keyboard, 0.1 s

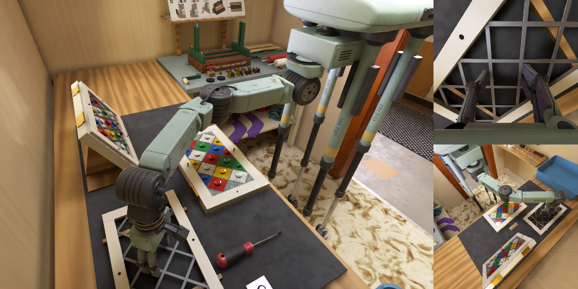R -129 585 306, 0 100 0, -29 0 -96, 63. Base. Camera 622, 2 61 79, 100 -3 0

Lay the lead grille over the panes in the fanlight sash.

> d2 r12 w3 x10
